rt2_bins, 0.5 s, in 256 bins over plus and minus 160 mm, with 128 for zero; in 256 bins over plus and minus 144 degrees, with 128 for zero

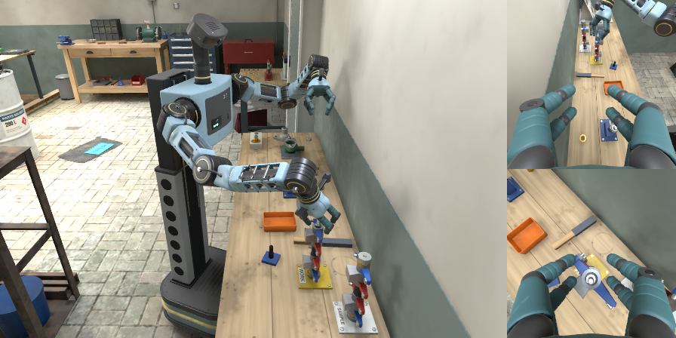R 620 -341 208, 16 47 -87, 95 -32 0, 42, tips 19 -29 131, 19 29 131, -19 30 131, -19 -30 131. L 488 118 381, 27 -74 -62, -94 -34 0, 43, tips 19 29 131, 19 -30 131, -19 -30 131, -19 30 131. Base. Camera 780 -1151 800, -36 81 -46, 91 40 -1

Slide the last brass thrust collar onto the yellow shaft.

0 117 94 140 128 128 128 157 128 128 128 128 128 128 128 128 128 128 128 128 128 128 128 128 128 128 157 128 128 128 128 128 128 128 128 128 128 128 128 128 128 128
